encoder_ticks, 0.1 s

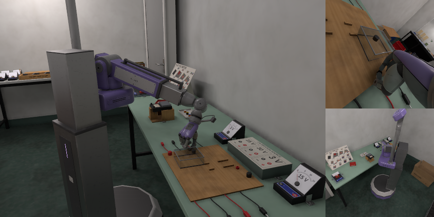R joints 70 71 96 -35 -85 116, 127 -532 8, 0 0 -100, -100 -4 0, 0, tips 18 36 104, 19 58 104, 7 34 83, -8 30 75, -17 31 66. Torso joints 696. Base. Camera -777 -1274 606, 67 68 -31, 71 -71 -4
2843,2855,96,1647,1083,3363,0,18,36,104,19,58,104,7,34,83,-8,30,75,-17,31,66,696,0,0,2048

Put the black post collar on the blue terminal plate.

2843,2861,94,1648,1078,3359,0,18,40,102,20,53,101,7,32,79,-8,29,72,-16,31,62,696,0,0,2048
